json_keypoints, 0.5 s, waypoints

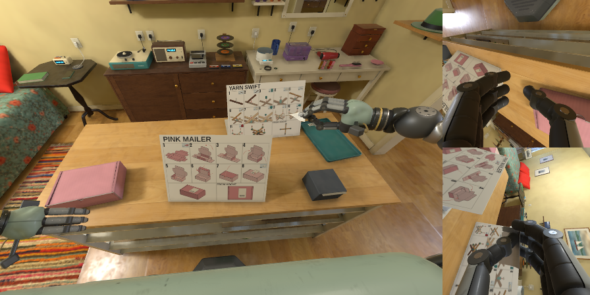R 511 -311 1198, 54 80 -26, 25 15 96, 0, tips 0 -5 144, 23 2 145, 0 8 147, -23 3 146. L 312 421 989, 21 -58 -79, 15 82 -56, 21, tips 0 20 145, 23 -18 146, 0 -18 147, -23 -18 146. Base. Head -5 50. Camera 127 -6 1526, 63 -5 -77, -8 -100 0
{"right": {"points": [446.3, -406.9, 1229.6, 508.2, -312.3, 1188.4, 513.2, -309.3, 1207.6], "thumb": [0.0, -4.9, 143.8], "index": [23.0, 2.4, 144.7], "middle": [0.0, 8.2, 146.8], "ring": [-23.0, 2.7, 145.8]}, "left": {"points": [286.6, 490.4, 1083.2, 315.1, 437.9, 977.2, 309.0, 404.7, 999.8], "thumb": [0.0, 20.1, 144.9], "index": [23.0, -17.9, 146.4], "middle": [0.0, -18.2, 146.5], "ring": [-23.0, -18.2, 146.4]}, "base": [0.0, 0.0, 0.000], "head": [-0.081, 0.881]}

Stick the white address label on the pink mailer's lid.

{"right": {"points": [459.9, -389.1, 1234.0, 522.2, -294.7, 1192.7, 527.2, -291.8, 1211.8], "thumb": [0.0, 6.4, 137.8], "index": [23.0, 1.6, 144.6], "middle": [0.0, -6.8, 139.8], "ring": [-23.0, -1.1, 143.8]}, "left": {"points": [286.7, 490.6, 1083.2, 315.3, 438.1, 977.1, 309.2, 404.7, 999.9], "thumb": [0.0, 20.6, 145.2], "index": [23.0, -17.3, 146.3], "middle": [0.0, -18.5, 146.7], "ring": [-23.0, -18.0, 146.2]}, "base": [0.0, 0.1, 0.000]}
